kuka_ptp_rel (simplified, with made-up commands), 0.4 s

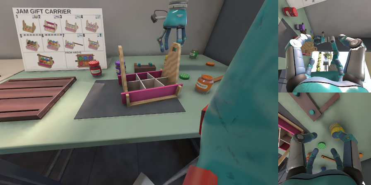R joints 83 110 -95 124 -82 71 -24, 316 -479 90, -2 -2 -100, -60 -80 3, 55, tips 0 -34 123, 34 0 123, 0 34 123, -34 0 123. L joints 30 24 -27 124 77 -44 -160, 388 -20 215, 18 -98 -1, 70 12 71, 91, tips 0 52 123, 52 0 123, 0 -52 123, -53 0 123. Torso joints 396. Base. Head -49 38. Camera 133 -65 184, 52 -60 -61, -75 -66 0

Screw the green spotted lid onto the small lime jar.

R: PTP_REL {A1 -0.04, A2 -0.21, A3 -0.04, A4 -0.26, A5 0.04, A6 -0.03, A7 -0.08}
R: GRIP(55.2)
L: PTP_REL {A1 0.08, A2 0.00, A3 0.01, A4 -0.13, A5 0.08, A6 -0.01, A7 -0.01}
L: GRIP(90.8)
SET_base({forward -41.9, left 0.8, turn_left 1.79})
